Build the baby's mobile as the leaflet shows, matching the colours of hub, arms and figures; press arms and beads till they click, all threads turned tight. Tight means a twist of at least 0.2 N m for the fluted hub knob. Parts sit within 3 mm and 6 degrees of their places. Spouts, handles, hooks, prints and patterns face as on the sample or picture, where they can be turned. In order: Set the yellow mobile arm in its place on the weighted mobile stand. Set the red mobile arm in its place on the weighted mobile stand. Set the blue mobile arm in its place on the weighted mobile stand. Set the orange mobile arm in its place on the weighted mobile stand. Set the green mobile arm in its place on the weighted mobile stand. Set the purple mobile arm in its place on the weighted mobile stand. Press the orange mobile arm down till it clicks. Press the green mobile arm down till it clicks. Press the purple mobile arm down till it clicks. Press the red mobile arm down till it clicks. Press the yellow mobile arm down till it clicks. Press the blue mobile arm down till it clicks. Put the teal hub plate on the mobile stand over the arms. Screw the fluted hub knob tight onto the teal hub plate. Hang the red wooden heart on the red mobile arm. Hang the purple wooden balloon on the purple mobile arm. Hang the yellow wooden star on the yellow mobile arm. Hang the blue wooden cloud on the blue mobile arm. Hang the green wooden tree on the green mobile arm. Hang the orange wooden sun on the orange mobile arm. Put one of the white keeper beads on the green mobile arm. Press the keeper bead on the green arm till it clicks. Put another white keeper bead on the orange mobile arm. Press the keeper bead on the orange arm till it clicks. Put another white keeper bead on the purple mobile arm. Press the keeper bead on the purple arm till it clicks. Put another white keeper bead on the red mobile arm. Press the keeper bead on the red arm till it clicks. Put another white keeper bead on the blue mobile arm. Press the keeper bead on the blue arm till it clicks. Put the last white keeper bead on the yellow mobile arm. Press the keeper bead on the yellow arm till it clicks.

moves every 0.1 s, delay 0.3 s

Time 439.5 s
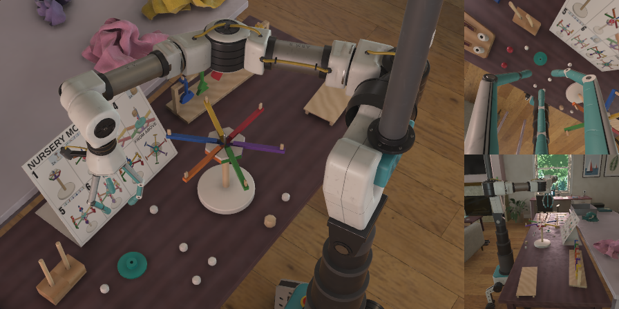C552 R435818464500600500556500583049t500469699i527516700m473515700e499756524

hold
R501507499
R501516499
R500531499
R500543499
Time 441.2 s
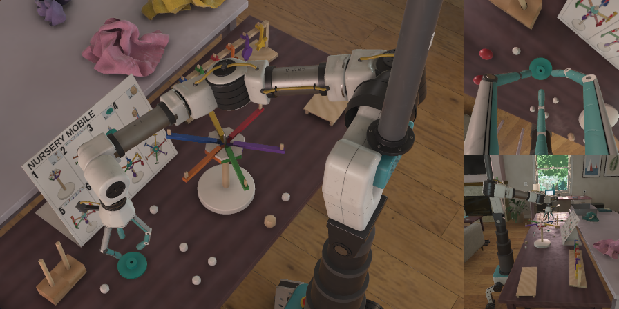C552 R434870463501600500556499583049t500469699i527516700m473515700e501783519

hold
hold
R501506498
R501514497499500501500
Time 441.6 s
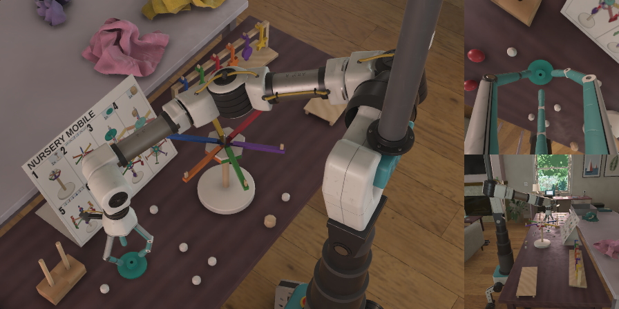C552 R434878463500600500556499583049t500469699i527516700m473515700e502786518

R501522497
R501525497
R500523498
R501519498
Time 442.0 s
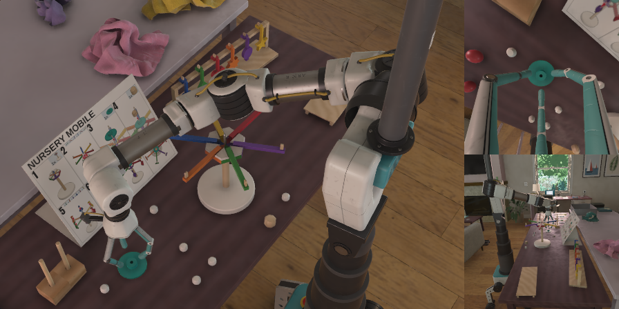C552 R434880463500600500556500583049t500469699i527516700m473515700e502788517

R500511499
R501505499
hold
Rt500502500i497498500m503499500
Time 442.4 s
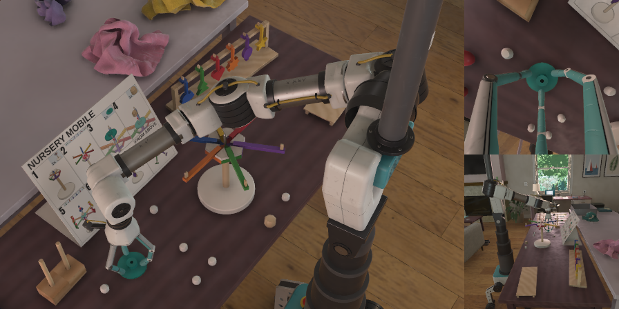C552 R434889462500600499556501583049t500469699i527516700m473515700e503792514

Rt500508500i492495500m508496500
Rt500512500i489494500m511494500
Rt500511500i495497500m509495500
Rt500504499i494496498m506496498
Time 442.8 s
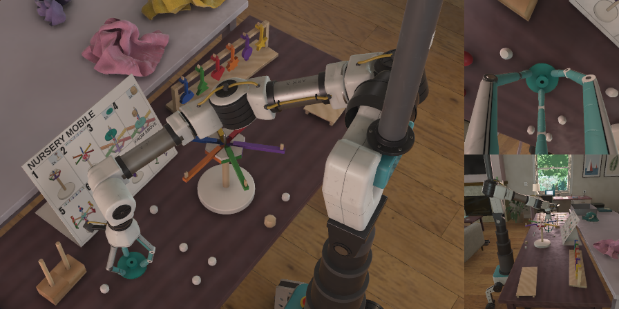C552 R434890462499600499556501583046t500470699i525515700m475515700e504792514

Rt500509497i486492495m513493495
Rt500512496i481489493m517490493
Rt500510497i486493496m513493496
Ri486492495
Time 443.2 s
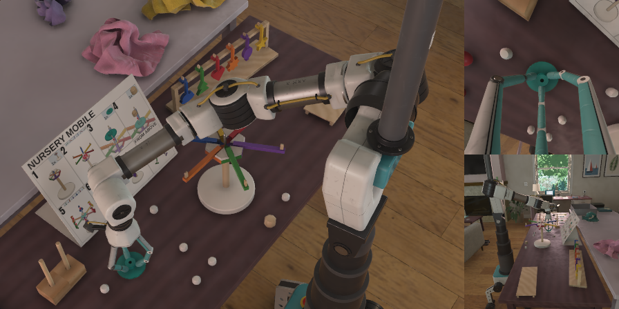C552 R434890462499600499556501583025t500482699i517510699m484509699e504792514

Ri485492495m513494496
hold
Rt500510497i484491494m514493495
hold
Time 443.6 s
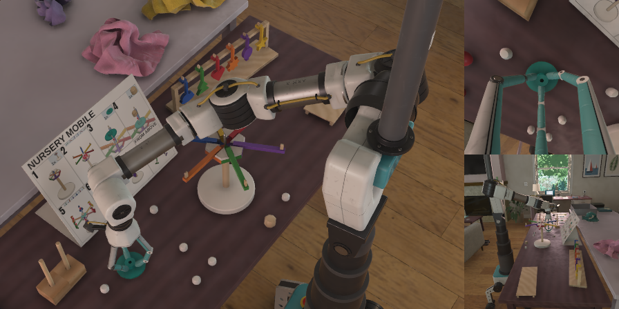C552 R434890462499600499556501583021t500483698i516509699m485508699e504792514

Rm515493495
Rt500511497i483490494
R500494500i482490493m516492494
R500487500
R501475501t500512496i481489493
R503462503m517491494
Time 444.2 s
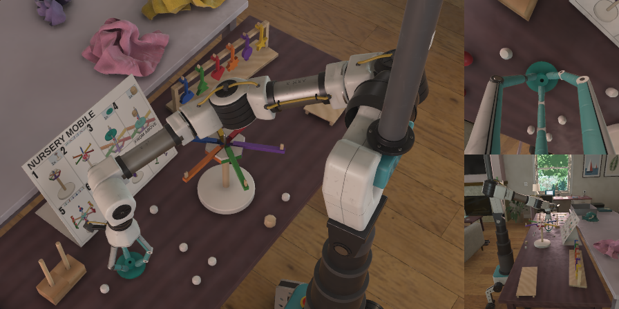C552 R434890462499600499556501583021t500483698i516509699m486508699e504792514

R507452511m517491493
R512446521i480489492m518491493
R516443530t500513496e505475545
R518441535i479488492e509475548
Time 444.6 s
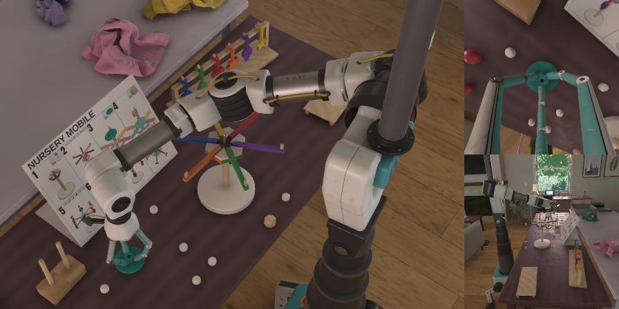C552 R434883462499600499556501583021t500483698i516509699m486508698e503789517

R520441537e511475546
R520441537
R520441536
R520442536
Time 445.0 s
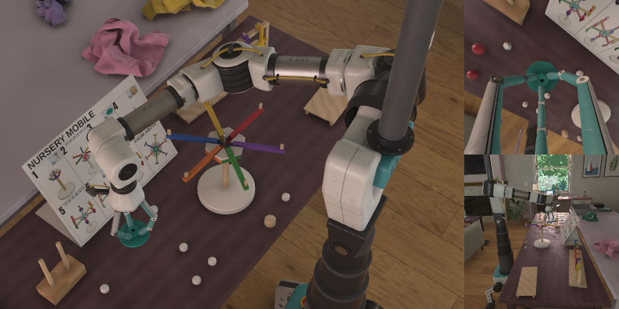C552 R439862473499600499556501583021t500483698i516509699m486508698e505780532

R520442536
R521443537
R525445537
R531449537
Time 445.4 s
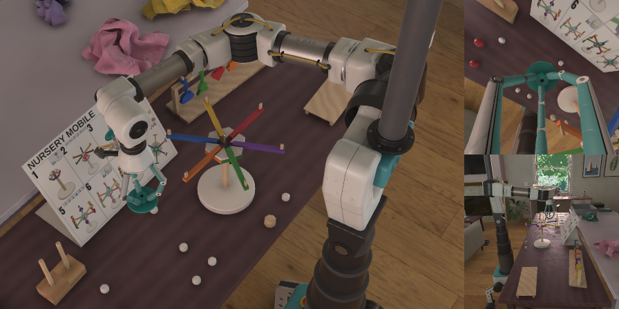C552 R446842486499600499556501583021t500483698i516509699m486508698e510771547

R539456537
R547465537
R554475536
R559485534
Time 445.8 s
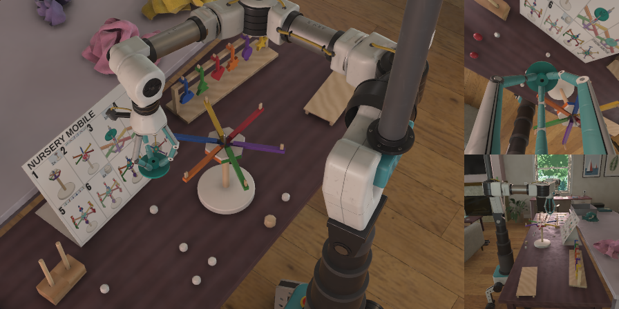C552 R455824499499600499556501583021t500483698i516509699m486508698e518762560

R562492531
R564496529
R560503526
R551511522
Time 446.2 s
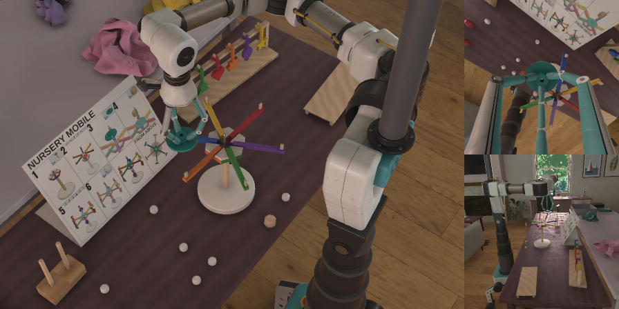C552 R473816511498600499556502583021t500483698i516509699m486508698e532758574

R536517515
R520519508
R508515502
R503510499
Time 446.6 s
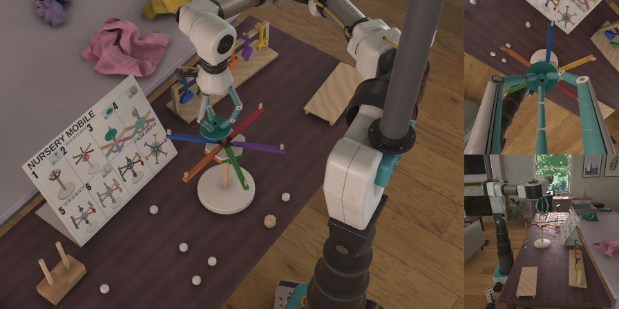C552 R491817519498600499556501583021t500483698i516509699m486508698e550759585

hold
hold
hold
hold
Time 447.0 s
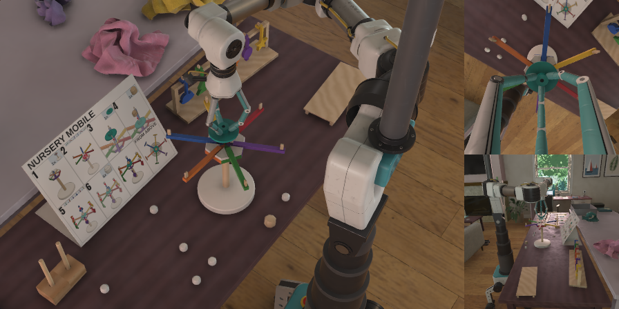C552 R497823522499600499556501583021t500483698i516509699m486508698e555762587

hold
R499499498
hold
hold
R500499498
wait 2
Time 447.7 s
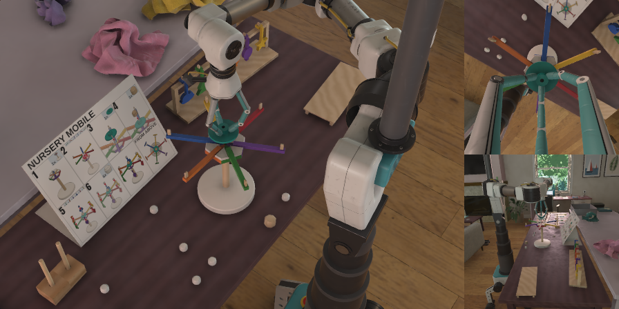C552 R496823522499600499556501583021t500483698i516509699m486508698e555763587

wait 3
R502503498502500500500
R503506499
R503509498502500500500
R502510499
R501510499
R501511499
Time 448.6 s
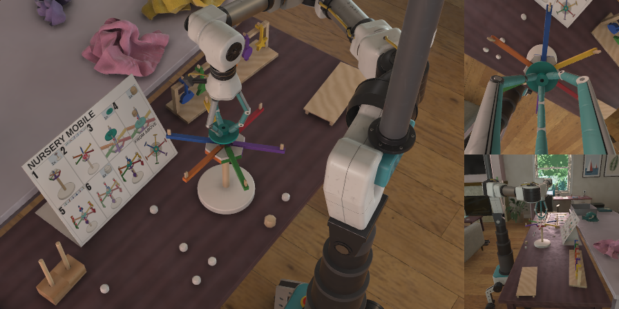C552 R497824522499600500556500583021t500483698i516509699m486508698e555763587

R501511498
R501512498t500512496i479487491m519492493
R500511498
R500510499
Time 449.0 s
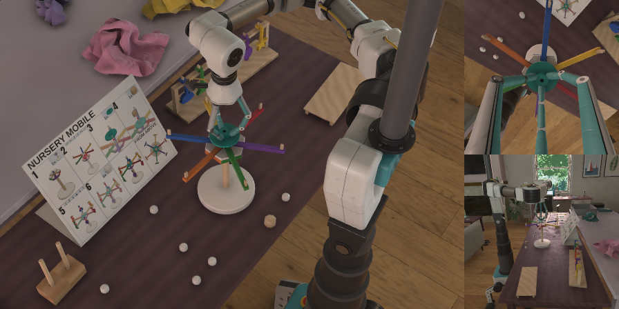C552 R497828522499600501556499583021t500483698i516509699m486508698e555765587

R500506499
hold
hold
hold
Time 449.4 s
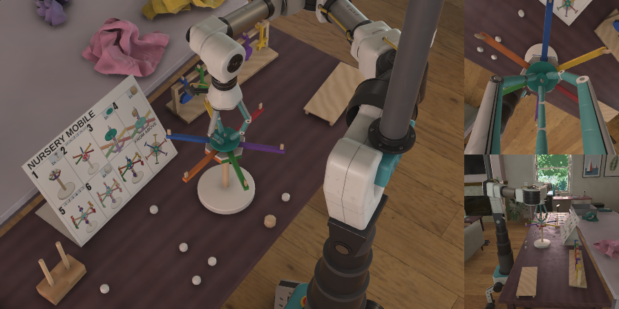C552 R497832522500600501556499583021t500483698i516508699m486508698e555767587

Rt500509497i483491493m513493495
Rt500503499i494497498m505498498
Rt500499500i501500500m499500500
Rt500499500i501500500m499501500
Rt500498500i501501500m499501500
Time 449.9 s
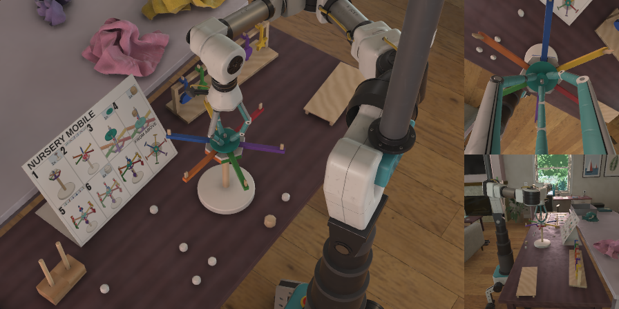C552 R497833522499600501556499583021t500483698i516508699m486508698e555767587

Rt500498500i502501500m499501500
Rt500494500i505503500m494504500
Rt500492501i507504500m492505500
Rt500493501i506504500m492504501
Rt500496501
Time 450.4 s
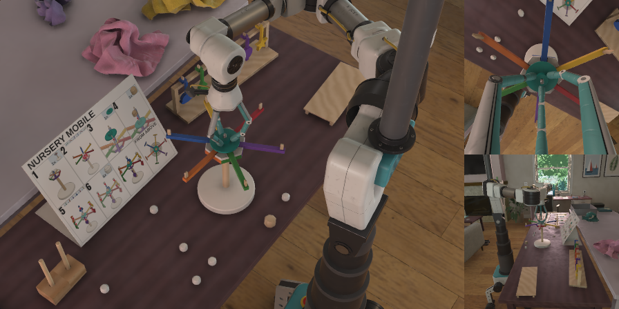C552 R497833522499600501556499583026t500480698i518510699m484509699e555767587

hold
Rt500499500
Rm499501500
hold
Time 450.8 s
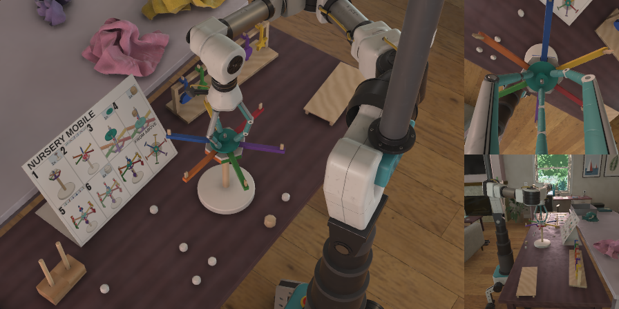C552 R497833522499600501556499583045t500471699i526514699m475514700e555767587

Rm499501500
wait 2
R501493498
R501486498
R500479498
R500476498
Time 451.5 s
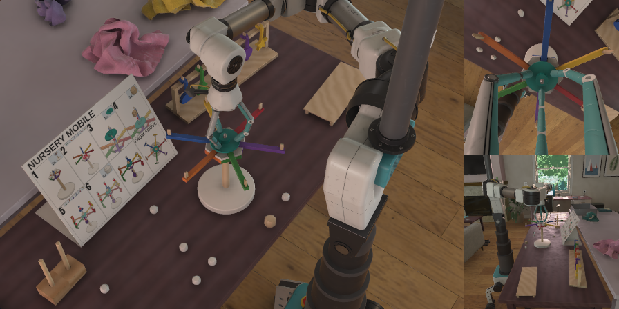C552 R497833522499600501556499583046t500471699i526514699m475515699e555767587

R501472496501497500500
R502471492501492500500t500497500i502502500m497501500
R505478483500481500500t500496500i503502500m497502500
R507487474500470499500i503502500
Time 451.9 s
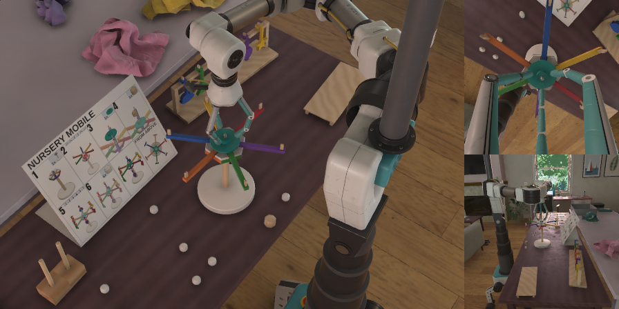C552 R497828522499600501556499583046t500471699i526514699m474515699e555765587

R509495467500462499500
R510497464500458499500e481498491
R511498463500457499500
R511497463500457499500
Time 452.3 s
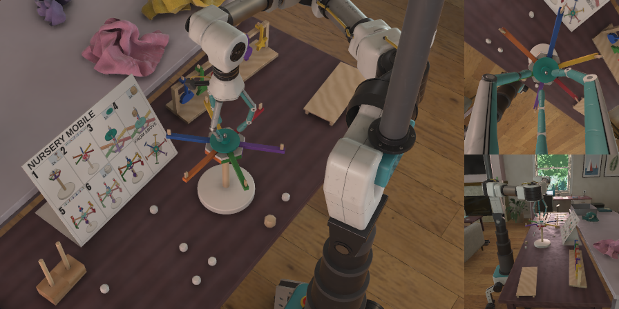C552 R498820517499600502540499592052t500467699i528516699m472517700e551761586

R511498463500456499500
R510498462500456499500
R511498462500456499500
R511497462500457499500
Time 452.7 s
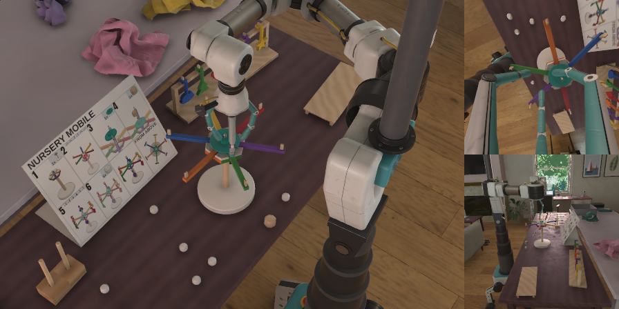C552 R501820507499600501498499600053t500467699i529517699m472517700e543761581

R511497463500457499500
R511497463499456500500
R511498463499456500500e477496478
R511498464499457499500e479483480
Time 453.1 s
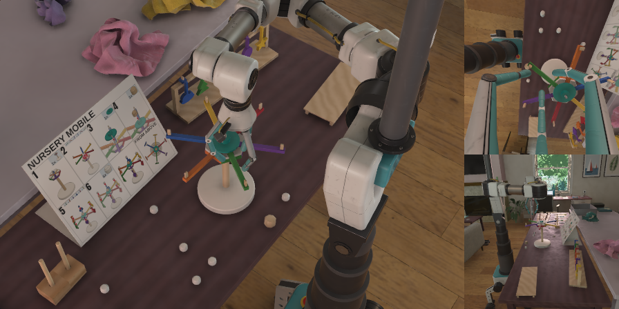C552 R505819493500600501443499582053t500467699i529517699m472517700e533761574

R510498466500460499500e479481478
R508498470500465499500
R507498476500473500500
R504499484500481500500
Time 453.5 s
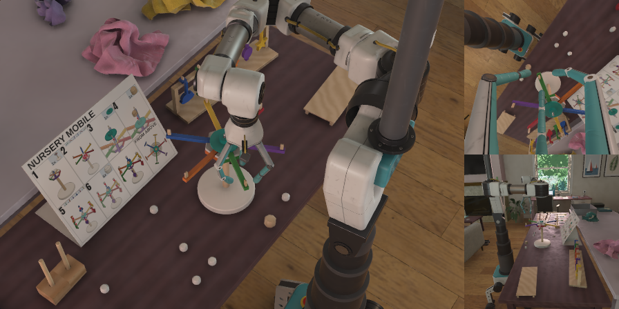C552 R508819481500600501410499544053t500467699i529517699m472517700e524759566

R503499491
hold
hold
hold
